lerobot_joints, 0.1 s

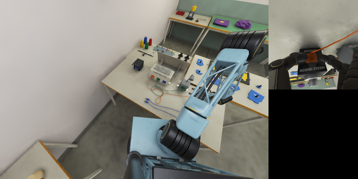R joints 29 54 -31 117 -69 -42 -28, 522 -480 65, 48 -10 -87, 46 87 16, 32, tips 0 -29 158, 30 124 157, 0 27 160, -30 125 157. Torso joints 604. Base. Camera 9 210 941, 53 5 -85, 9 -100 0
{"j1.pos": 28.5, "j2.pos": 54.1, "j3.pos": -30.6, "j4.pos": 117.0, "j5.pos": -69.5, "j6.pos": -41.7, "j7.pos": -27.8, "grip.pos": 21, "thumb_x.pos": 0.0, "thumb_y.pos": -29.0, "thumb_z.pos": 158.1, "index_x.pos": 30.3, "index_y.pos": 124.4, "index_z.pos": 156.9, "middle_x.pos": 0.0, "middle_y.pos": 26.6, "middle_z.pos": 160.3, "ring_x.pos": -30.3, "ring_y.pos": 124.5, "ring_z.pos": 156.6, "t1.pos": 603.6, "forward.pos": 0.0, "left.pos": 0.0, "turn_left.pos": 0.0}

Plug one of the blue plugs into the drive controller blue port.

{"j1.pos": 28.5, "j2.pos": 54.6, "j3.pos": -30.6, "j4.pos": 116.9, "j5.pos": -68.9, "j6.pos": -41.9, "j7.pos": -28.2, "grip.pos": 21, "thumb_x.pos": 0.0, "thumb_y.pos": -29.1, "thumb_z.pos": 158.5, "index_x.pos": 30.3, "index_y.pos": 124.8, "index_z.pos": 156.6, "middle_x.pos": 0.0, "middle_y.pos": 26.5, "middle_z.pos": 160.4, "ring_x.pos": -30.3, "ring_y.pos": 124.6, "ring_z.pos": 156.5, "t1.pos": 627.4, "forward.pos": -0.1, "left.pos": 0.0, "turn_left.pos": 0.0}
